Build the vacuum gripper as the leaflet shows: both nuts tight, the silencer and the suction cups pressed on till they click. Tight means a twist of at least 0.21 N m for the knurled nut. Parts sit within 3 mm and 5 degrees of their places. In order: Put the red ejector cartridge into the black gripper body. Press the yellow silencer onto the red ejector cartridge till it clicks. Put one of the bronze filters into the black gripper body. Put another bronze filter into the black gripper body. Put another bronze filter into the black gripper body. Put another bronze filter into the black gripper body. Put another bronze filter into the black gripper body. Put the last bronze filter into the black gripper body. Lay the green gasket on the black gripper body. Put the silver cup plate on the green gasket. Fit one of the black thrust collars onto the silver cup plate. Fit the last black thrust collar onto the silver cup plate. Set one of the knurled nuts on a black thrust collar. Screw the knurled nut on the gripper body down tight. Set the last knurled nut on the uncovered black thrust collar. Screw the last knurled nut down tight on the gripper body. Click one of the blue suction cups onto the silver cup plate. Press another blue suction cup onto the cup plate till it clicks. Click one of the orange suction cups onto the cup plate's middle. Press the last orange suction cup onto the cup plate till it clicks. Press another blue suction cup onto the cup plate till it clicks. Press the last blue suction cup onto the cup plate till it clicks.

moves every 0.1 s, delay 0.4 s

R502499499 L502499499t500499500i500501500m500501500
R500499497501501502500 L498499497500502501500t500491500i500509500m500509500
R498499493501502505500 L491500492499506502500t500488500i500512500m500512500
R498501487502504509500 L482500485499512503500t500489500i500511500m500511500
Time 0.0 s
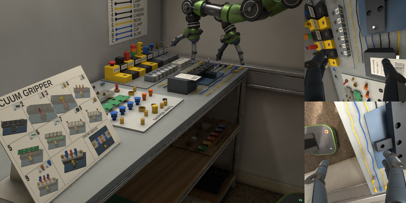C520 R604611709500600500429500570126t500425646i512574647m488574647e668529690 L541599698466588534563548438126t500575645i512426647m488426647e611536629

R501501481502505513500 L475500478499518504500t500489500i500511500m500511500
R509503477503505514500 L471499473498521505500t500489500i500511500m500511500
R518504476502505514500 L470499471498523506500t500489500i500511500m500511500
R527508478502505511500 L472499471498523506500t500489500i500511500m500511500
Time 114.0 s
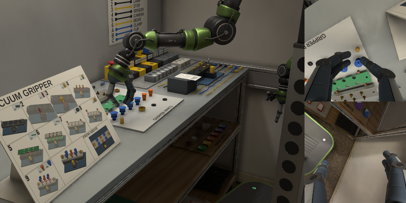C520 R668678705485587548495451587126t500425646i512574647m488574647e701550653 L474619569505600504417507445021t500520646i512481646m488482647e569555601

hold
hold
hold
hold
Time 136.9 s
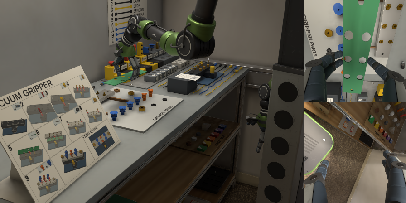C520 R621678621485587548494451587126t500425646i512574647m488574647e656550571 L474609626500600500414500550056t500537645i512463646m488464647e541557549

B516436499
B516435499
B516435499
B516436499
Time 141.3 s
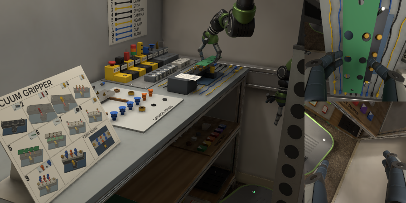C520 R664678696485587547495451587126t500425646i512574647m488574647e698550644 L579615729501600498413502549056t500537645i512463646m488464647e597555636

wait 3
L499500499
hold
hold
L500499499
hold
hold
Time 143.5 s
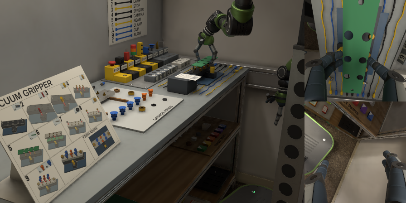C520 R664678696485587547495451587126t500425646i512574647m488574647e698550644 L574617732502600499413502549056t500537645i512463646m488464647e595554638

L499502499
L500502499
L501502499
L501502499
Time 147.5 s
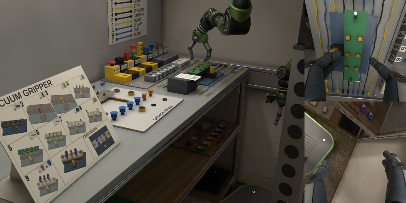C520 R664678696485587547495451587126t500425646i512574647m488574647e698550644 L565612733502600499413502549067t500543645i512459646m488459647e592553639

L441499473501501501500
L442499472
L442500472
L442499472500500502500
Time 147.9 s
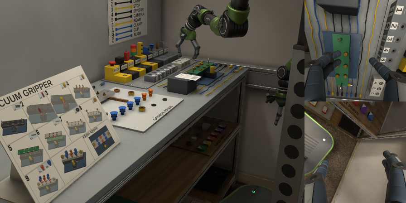C520 R664678696485587547495451587126t500425646i512574647m488574647e698550644 L547609724502600499413502549067t500543645i512458646m488458647e588555634

L447499475500500502500
L457499480
L472499486
L485499492
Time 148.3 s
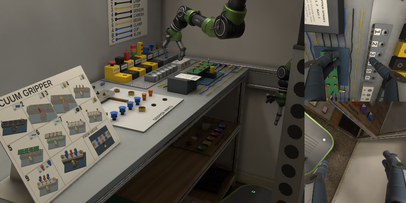C520 R664678696485587547495451587126t500425646i512574647m488574647e698550644 L527609715501600500413501550067t500543645i512458646m488458647e583556630

hold
hold
hold
hold
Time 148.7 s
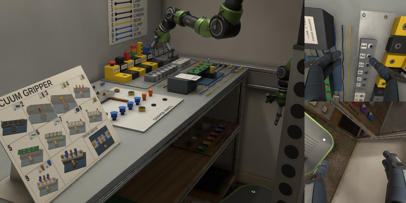C520 R664678696485587547495451587126t500425646i512574647m488574647e698550644 L513609708500600500413500550067t500543645i512458646m488458647e579555629

hold
hold
L502500499
hold
hold
L501499500
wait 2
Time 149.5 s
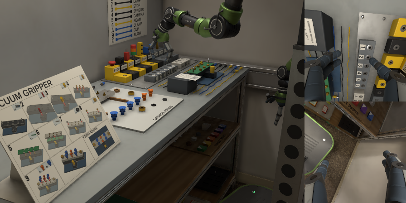C520 R664678696485587547495451587126t500425646i512574647m488574647e698550644 L512609708500600500413500550067t500543645i512458646m488458647e578555629

B499502500
L501499499 B498510500
B495521500
B492532499
B490541499
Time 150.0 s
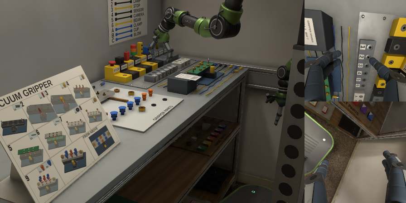C520 R664678696485587547495451587126t500425646i512574647m488574647e698550644 L513609708500600500413500550067t500543645i512458646m488458647e578555629

B488550500
B486556500
B485561499
B485564499
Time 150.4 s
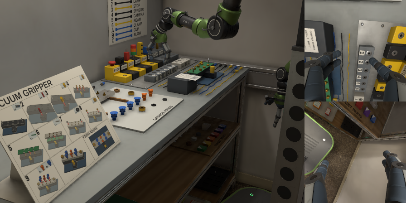C520 R660678688485587547495452587126t500425646i512574647m488574647e694550637 L508609700499600500414500550067t500543645i512458646m488458647e575555622

B485565499
B484563500
B485560500
B486556499
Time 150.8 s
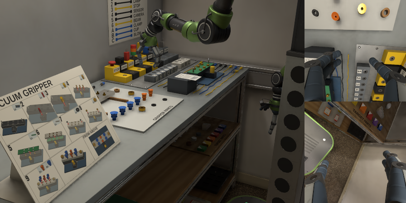C520 R647678665485587548495451587126t500425646i512574647m488574647e682550617 L495609678500600500414500550067t500543645i512458646m488458647e563555602

B488549499
B490541500
B493531500
B495521500
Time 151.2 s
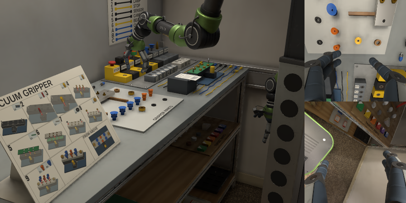C520 R633678642485587548495451587126t500425646i512574647m488574647e668550593 L482609654500600500414500550067t500543645i512458646m488458647e549555578

B498509500
hold
hold
hold
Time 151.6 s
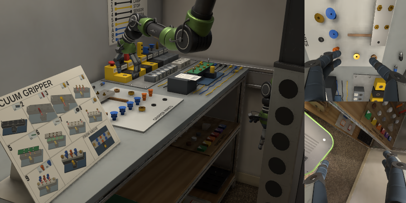C520 R625678627485587548495451587126t500425646i512574647m488574647e659550577 L473609640500600500414500551067t500543645i512458646m488458647e539555562

hold
hold
L490499492
L480499488
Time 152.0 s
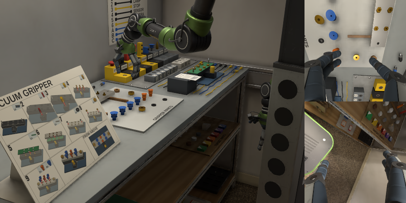C520 R625678627485587547495451587126t500425646i512574647m488574647e658550575 L473609640500600500414500551067t500543645i512458646m488458647e538555560

L467499481500499500500
L458499476500498500500
L452500472500497499500
L449500471500496499500
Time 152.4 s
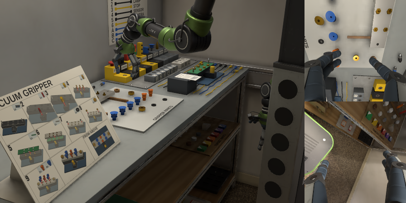C520 R624678627485587548495451587126t500425646i512574647m488574647e658550575 L471609638500600500414500551067t500543645i512458646m488458647e538555560

L450506470499496499500
L452512472499496500500
L460526475499496500500
L469535481500497500500
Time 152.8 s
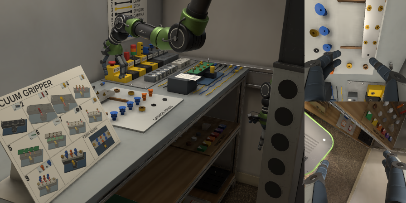C520 R625678627485587547495451587126t500425646i512574647m488574647e658550575 L458609631501600500413501549067t500543645i512458646m488458647e533554559

L481537488
L491531493
L497519497500499501500
hold
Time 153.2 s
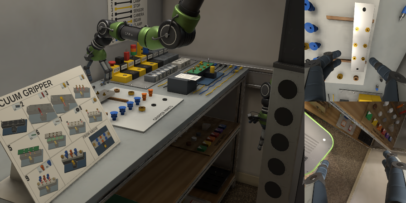C520 R624678627485587548495451587126t500425646i512574647m488574647e658550575 L442614622502600499410502544067t500543645i512458646m488458647e525551560

hold
L501500500
hold
hold
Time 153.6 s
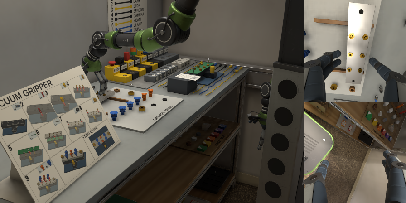C520 R624678627485587548495451587126t500425646i512574647m488574647e658550575 L438624619502600499410502544067t500543645i512458646m488458647e520549561

L501499500
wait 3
L501502501500501500500
L501506503
L500512503
L500516502
L501518500
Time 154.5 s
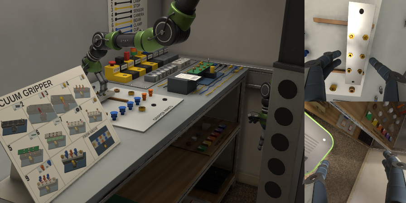C520 R624678627485587548495451587126t500425646i512574647m488574647e658550575 L438625619502600499410502543067t500543645i512458646m488458647e520549561

L501517499
L501513499
L501508500
L501504500
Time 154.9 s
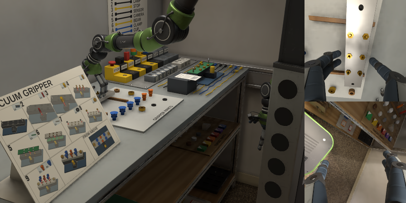C520 R624678627485587548495451587126t500425646i512574647m488574647e658550575 L438628620502600499410502544067t500543645i512458646m488458647e519547563

hold
hold
Lt500496500i500504500m500504500
Lt500495500i500505500m500505500
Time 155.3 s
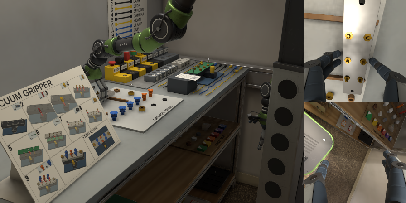C520 R624678627485587548495451587126t500425646i512574647m488574647e658550575 L438633620502600499410502544067t500543645i512458646m488458647e517546564

Lt500495500
Lt500495500i500505500m500505500
Lt500499500i500505500m500505500
Li500505500m500505500
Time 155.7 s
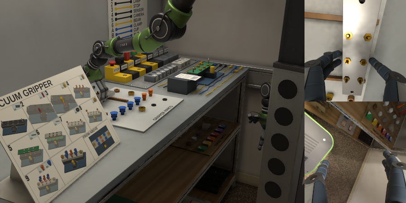C520 R624678627485587548495451587126t500425646i512574647m488574647e658550575 L438634620502600499410502544066t500542645i512459646m488459647e517546564

Lt500493499
Lt500478495i500514497m500514497
Lt500466489i500523494m500524494
Lt500463487i500527493m500527492
L501499499i500528492m500529492
Li500529492
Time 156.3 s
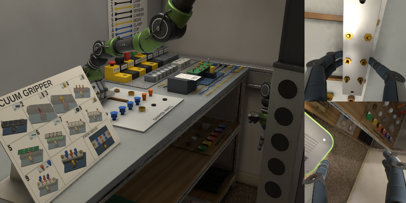C520 R624678627485587548495451587126t500425646i512574647m488574647e658550575 L438634620502600499410502544057t500539645i512465646m488465647e517546564

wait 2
L501486499
L502472500
L504453502501501501500
L510439504501503501500
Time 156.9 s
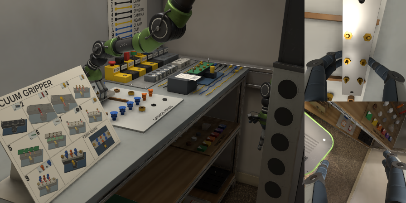C520 R624678627485587548495451587126t500425646i512574647m488574647e658550575 L438634620502600499410502544053t500536645i512465646m488465647e517546564

L526440507
L541448512500504501500
L555465516500504500500
L562479519500504501500
